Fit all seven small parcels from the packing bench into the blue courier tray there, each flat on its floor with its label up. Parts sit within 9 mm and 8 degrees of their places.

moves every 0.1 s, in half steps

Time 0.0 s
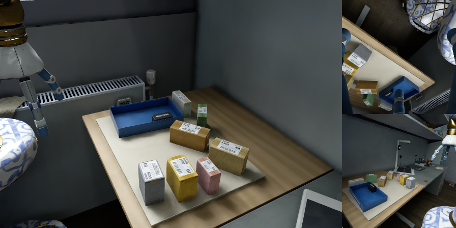C532 R432575371500600499439500579142t500418647i571541647m429541647e355500394

hold
B503499500
B511495500
B522490500
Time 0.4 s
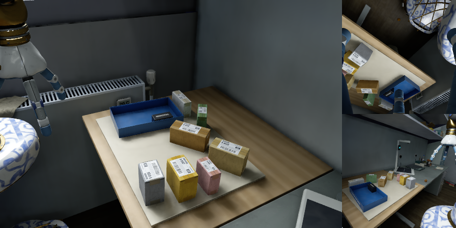C532 R435575372500600499439501579142t500418647i571541647m429541647e357500394

B532486500
B538483500
B541481500
B542481500
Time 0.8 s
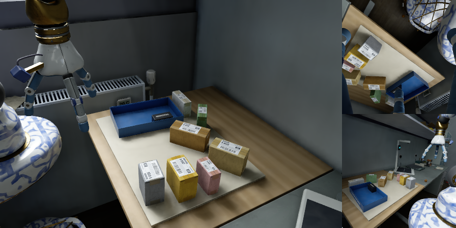C532 R453575376500600499439501579142t500418647i571541647m429541647e373500398

B540483500
B534485500
B525489500
B515493500
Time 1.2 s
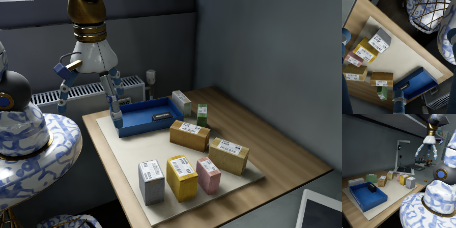C532 R467575380500600499439500579142t500418647i571541647m429541647e389500402

hold
hold
hold
hold
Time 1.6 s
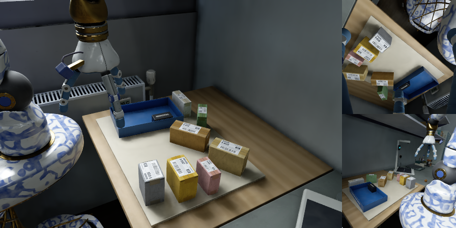C532 R468575380500600499439500579142t500418647i571541647m429541647e390500402

hold
hold
R511500506500504500500t500504500i496498500m504498500
R528502514500510500500t500510500i492495500m508495500
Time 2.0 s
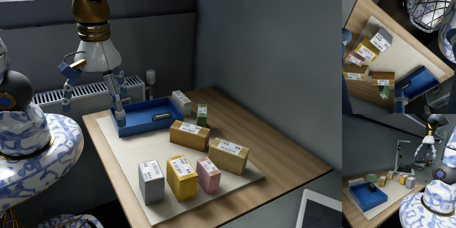C532 R469575381500600499441500581142t500421647i568539647m432539647e391500402

R552508525500520500500t500512500i490494500m510494500
R574516538500530500500t500510500i491495500m509495500
R590532547500536500500t500501501i497498501m503498501
R600548551500538500500t500511502i482490502m518490502
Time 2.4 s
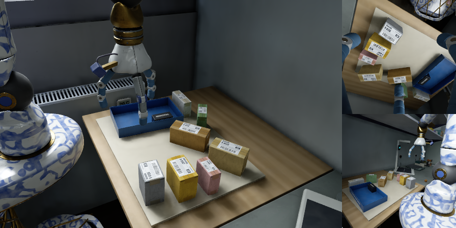C532 R486580389499600499460500592120t500431648i559534648m441534648e406500407

R600558549500538498500t500498499i498499499m502499499
R600566549500540498500t500500498
R598568549500540498500t500501499i499499499m501499499
R596568548500538498500t500501499i504502499m496502499
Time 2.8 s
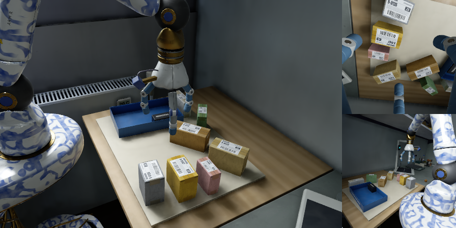C532 R507594400498600499489501599109t500435647i553531647m447531647e430505415

R598568551500538498500
R596568548500538498500t500499500
R596568548501538496500
R599568547501538496500
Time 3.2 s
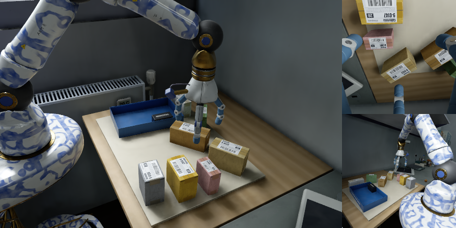C532 R528609411499600500517501599116t500434647i557533646m443533646e451518423

R599568547500538498500
R597568546500536498500
R591564545501534496500
R581556541501532496500
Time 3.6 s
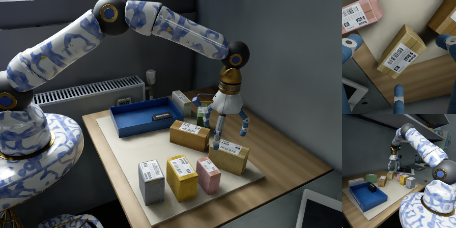C532 R548623421499600500542501591116t500434647i557533646m443533646e469538427

R559542531500524498500
R537526518500516498500
R519510508
hold
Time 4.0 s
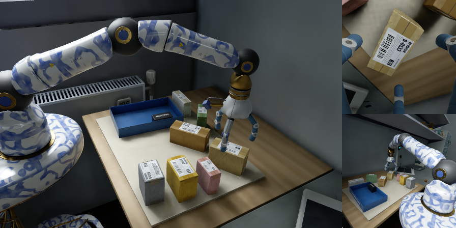C532 R555628424499600500551501586116t500434647i557533646m443533646e476551427

hold
R500500500
R500502500t500505500i497498500m503498500
R504512499500500498500t500511500i492496500m508496500
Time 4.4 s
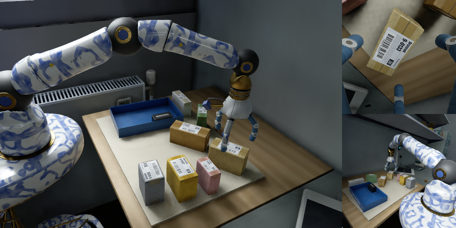C532 R555629424500600500551500586112t500437647i556532646m444532646e475551427

R509526496t500513500i489494500m511494500
R507540497t500508500i489494500m511494500
R502544498t500504500i489494500m511494500
R500532500t500502500i489494500m511494500
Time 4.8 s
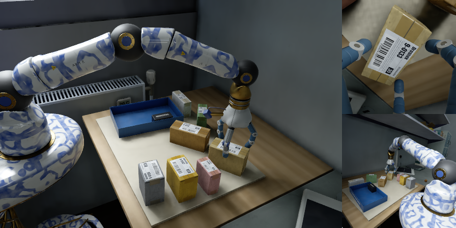C532 R556637424500600500551500586085t500447647i543525646m457525646e477555427

R500520498t500504500i490494500m510494500
Rt500507500i496497500m504497500
R498502500t500510500i497498500m503498500
Rt500502500i497498500m503498500
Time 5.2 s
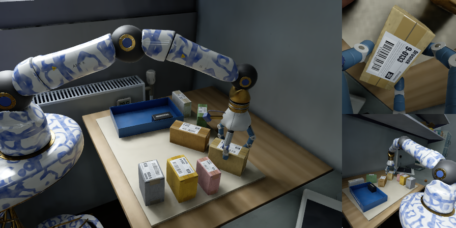C532 R556639424500600500551500586073t500452647i537522647m463522647e477556427

Rt500505499i491494498m509494498
R500498500t500509498i486490496m514490496
R500482500
R500460500t500514498i490491497m511491497e493486507
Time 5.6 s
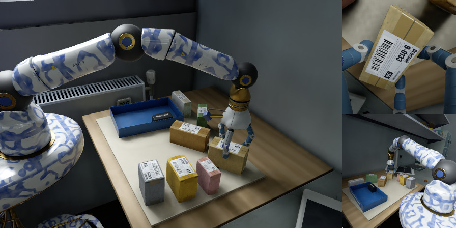C532 R556636424500600500551500586064t500451647i529519645m471519645e477555427

R500432500t500516498i494493499m507492498
R500416502t500514498i495492499m506492498
R496420501m505491498
R491440504500502500500
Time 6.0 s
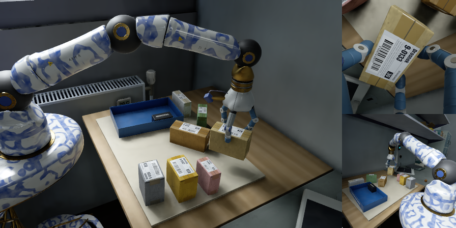C532 R556622424501600500551500586063t500451647i529519646m471520645e475549427

R474466515500506500500i495490498m505489498
R454488527500510500500
R431496539500514502500
R413498547500518502500i497490498m504490498
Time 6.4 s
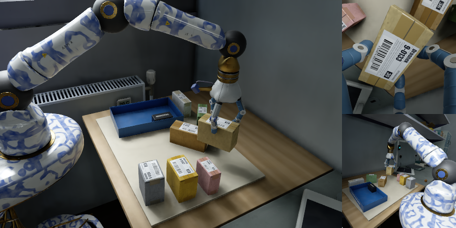C532 R545618431501600500558499581063t500451647i529518646m471518645e467538433

R401498553498520502500
R397498556498520502500
R398500557500520502500i497491498m503489498e423446535
R399500555500520502500e425454529
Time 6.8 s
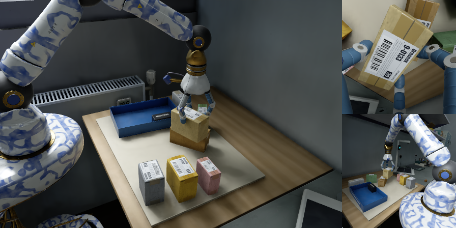C532 R525618441501600500568499573063t500450646i529518646m470518645e450523441

R398498557500520502500e424458521
R398498559500522502500i498490498e425460515
R398498557500522502500e429464510
R398498557500520502500e430468504
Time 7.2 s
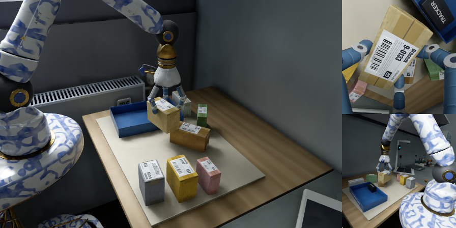C532 R503618454501600500579499561063t500450646i529517646m470518645e433514444

R398498557502520502500e433474498
R398500557502520502500
R397502556500520502500
R401506555500520502500
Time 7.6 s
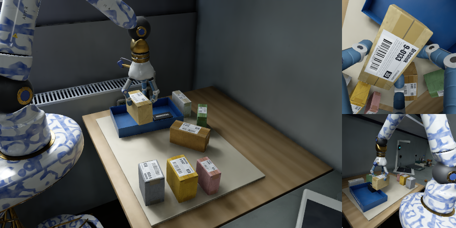C532 R481618466501600500587499549063t500450646i529517646m470518645e418508443

R412518549500518502500
R426528540500516502500
R449524528502510502500
R470518518502506502500
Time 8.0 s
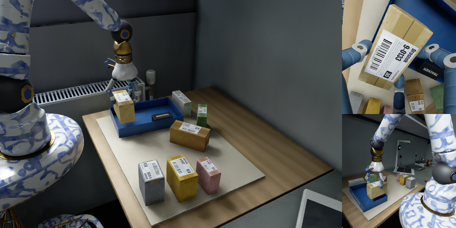C532 R465624476501600500593499538063t500450646i529517646m470518645e412507444

R486508507
hold
hold
hold
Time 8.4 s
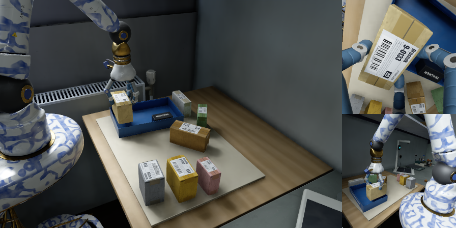C532 R464625476500600500593500537063t500450646i529517646m470518645e411508444

R504504501502502502500
R508510500
R506520499
R502528498
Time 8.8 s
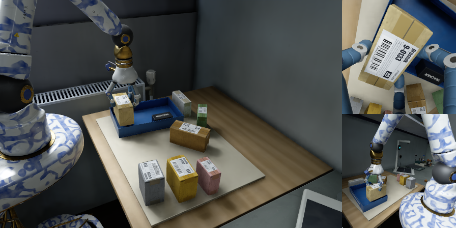C532 R465628476499600501593500536063t500450646i529517646m470518645e413509446

R499536496
R497540493
R497534493
R497526495
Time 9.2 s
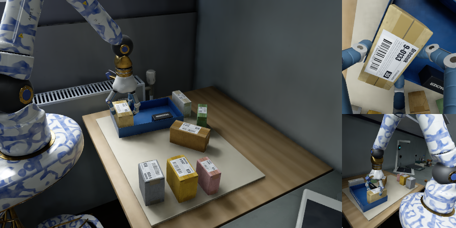C532 R464636475499600501593500537063t500450646i529517646m470518645e416512451

R499516496
R500508500
R500502500
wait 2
R500504500t500508499i499496499m501495499
Rt500499500i499500500m501500500
Ri501500500m499500500
R500500500t500499500i502501500m498501500
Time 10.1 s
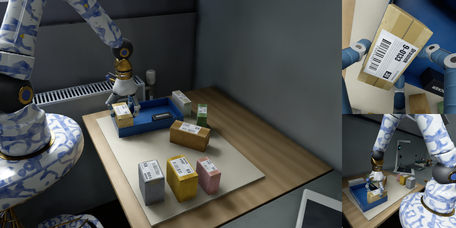C532 R464638475499600501593500537065t500448646i529518645m471518645e417513452

Rt500499500i503501500m497501500
R500494500t500498500i503501500m497501500
R500480500t500492500i514507501m486506501
R500466500t500488500i519510501m479510501
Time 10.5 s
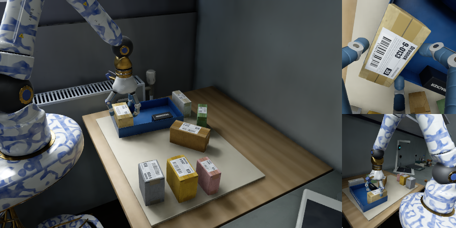C532 R464635475499600501593500537082t500441646i538522646m462522646e417512451

R498468500i517510501
R500476500t500496500i510506500m490506500
R504486501500500500500t500501500
R509494504t500504500
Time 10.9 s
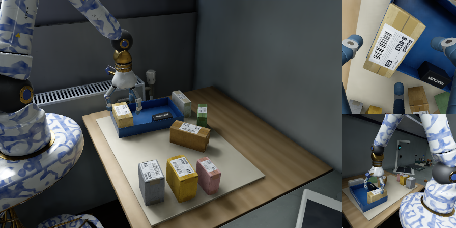C532 R465631475499600501593500537106t500436646i551530647m448530647e414510448

R524500513t500505500e506512520
R542500525500498500500i501500500
R564500536
R583500544500498500500
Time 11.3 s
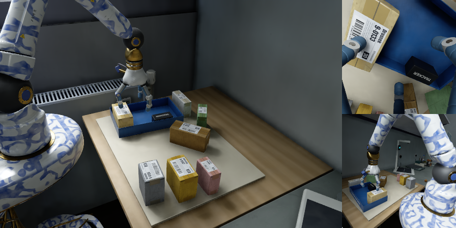C532 R473630480499600501593500537104t500440646i552530647m448530647e418514453

R594500550500498498500
R599500555500496498500
R601500555
R601500555502496498500
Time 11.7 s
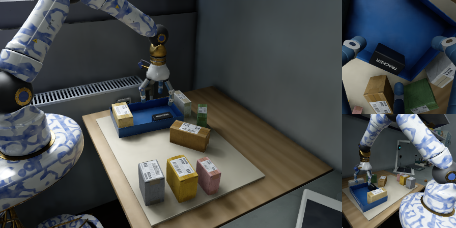C532 R494630491499600500592501539104t500440646i552530647m448530647e431526462

R601500554
R599500553500498498500
R588500549500498498500
R573500542
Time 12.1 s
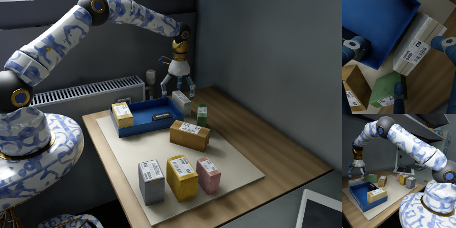C532 R517630503499600499591501541104t500440646i552530647m448530647e446543467

R552500527502498498500
R531500517
R514498509
hold
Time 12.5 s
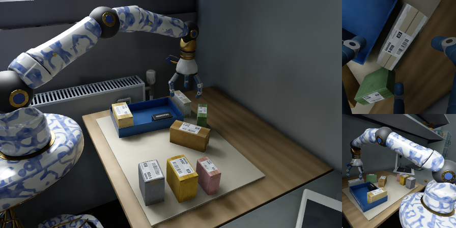C532 R523630506500600500591500542104t500440646i552530647m448530647e453552467

R500500500
hold
Rt500502500i498499500m502499500
R500506500500500498500t500508500i493496500m507496500
R498516500t500511500i490494500m510494500
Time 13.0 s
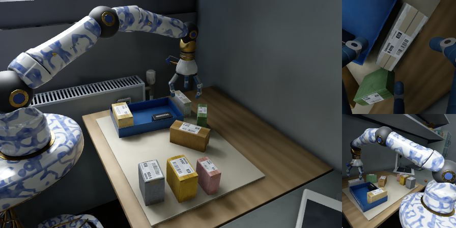C532 R523631506501600500591499542095t500445646i548528647m452528647e453552467

R498526500t500510500i490494500m510494500
R500530500t500506500i490494500m510494500e498516512
R502532498t500504500i490494500m510494500e498516510
R500528500t500507500i489494500m510494500
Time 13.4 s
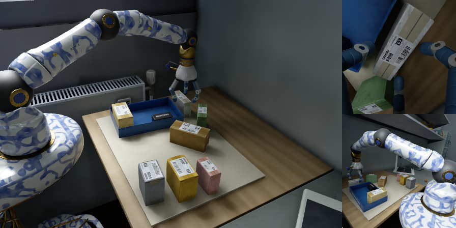C532 R522638506501600500591499542070t500454646i536520647m464521647e452554469

R500520500t500511500i489494500m511494500
R500510500t500512500i489494500m511494500
Rt500512500i495497500m505497500
Rt500511500i495497500m505497500
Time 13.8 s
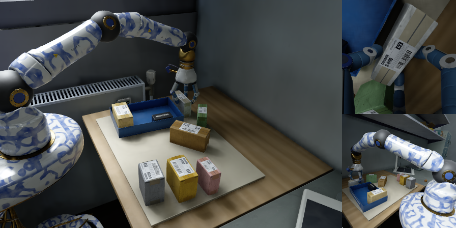C532 R522640506501600500591499542049t500465647i526516647m474516647e453555469

Rt500502499i496497498m504497498
Rt500504498i491493496m509493496
R500498500t500507496i487490494m513490494
R500482500t500510497i490492496m509492496
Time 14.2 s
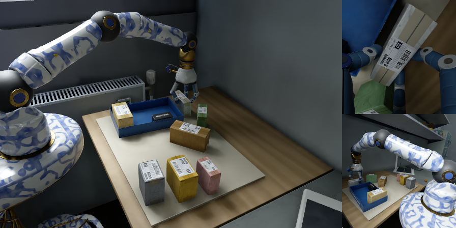C532 R522640506501600500591499542040t500464646i520513645m480513645e453555469

R500460500t500513496
R500432500i496494499m504494499
R498414500498498500500t500512497i497493498m504493498
R494410499500494500500
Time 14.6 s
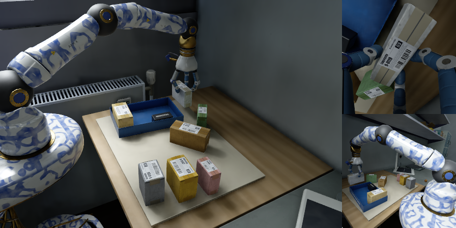C532 R522625506501600500590499543039t500465646i519513645m480514645e452550467

R486422497500490500500
R471450494500480500500t500511497i497492498m503491498
R452476494500468500500
R436492493500454502500
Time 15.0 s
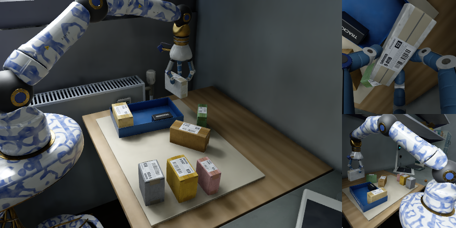C532 R515616505501600501581499559039t500464647i519513645m480513645e445540465

R424498491498446502500i498492498m503492498
R417498489498440500500
R417498489500440500500i499491498m502492498
R417498487500440502500
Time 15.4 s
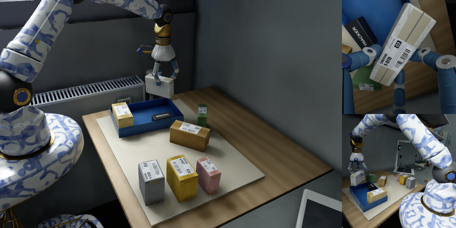C532 R499616504501600501552499585039t500464647i519512645m480513645e434526461

R419498487500440502500e452456474
R417498489500440500500
R418498489498442500500
R418498489498442502500
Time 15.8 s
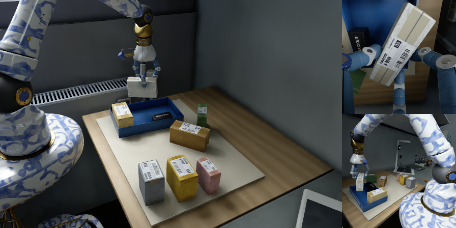C532 R479616501501600501504499600039t500464647i520512645m480512645e424516455

R418498489500442502500
R429498489500448502500
R440498492500456502500
R458500493500470502500
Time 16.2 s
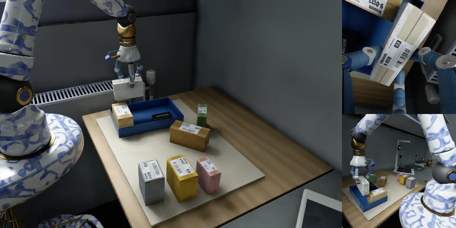C532 R465616499500600502468499595039t500464647i520512645m480512645e418511448

R475500495500482500500
R488498498500492500500t500513496i500492498m501492498
hold
R500500500498500502500
